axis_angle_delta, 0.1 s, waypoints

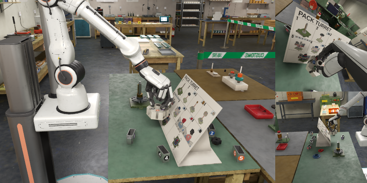R 478 -103 1025, -1 0 -100, 91 -41 -1, 26, tips 22 43 176, 34 89 178, 9 91 178, -14 60 79, -31 60 72. Base. Camera 269 -1055 1489, 11 92 -38, 99 -11 1

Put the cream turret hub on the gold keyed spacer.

position: 0.3 0.9 0.4; rotation: 0.01 0.01 -1.00 3.0; gripper: 1.2; thumb: 0.3 2.8 -1.0; index: -0.3 -1.5 -0.5; middle: 0.0 -1.4 -0.6; ring: 0.0 0.0 0.0; little: 0.1 0.0 0.1
base: 0.0 0.0 0.0
